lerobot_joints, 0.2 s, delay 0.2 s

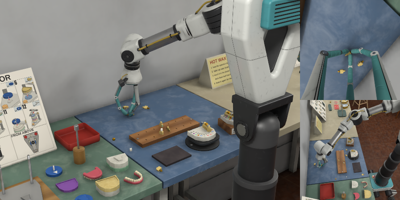R joints 72 5 -107 45 85 -58 45, 724 -51 13, 12 3 -99, 99 -1 12, 10, tips 0 -11 199, 9 6 199, -10 7 199. Torso joints 515. Base. Camera -753 878 869, 74 -52 -42, -58 -82 -1
{"j1.pos": 71.9, "j2.pos": 4.9, "j3.pos": -107.3, "j4.pos": 45.2, "j5.pos": 85.4, "j6.pos": -58.2, "j7.pos": 45.4, "grip.pos": 6, "thumb_x.pos": 0.0, "thumb_y.pos": -10.9, "thumb_z.pos": 199.2, "index_x.pos": 9.2, "index_y.pos": 5.8, "index_z.pos": 198.5, "middle_x.pos": -10.1, "middle_y.pos": 7.3, "middle_z.pos": 199.5, "t1.pos": 514.6, "forward.pos": 0.0, "left.pos": 0.0, "turn_left.pos": 0.0}

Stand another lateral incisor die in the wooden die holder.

{"j1.pos": 71.8, "j2.pos": 5.4, "j3.pos": -106.8, "j4.pos": 45.8, "j5.pos": 84.8, "j6.pos": -58.3, "j7.pos": 58.4, "grip.pos": 0, "thumb_x.pos": 0.0, "thumb_y.pos": -9.3, "thumb_z.pos": 198.8, "index_x.pos": 8.6, "index_y.pos": 5.6, "index_z.pos": 198.4, "middle_x.pos": -7.5, "middle_y.pos": 2.8, "middle_z.pos": 197.5, "t1.pos": 514.4, "forward.pos": 0.0, "left.pos": -0.1, "turn_left.pos": 0.0}
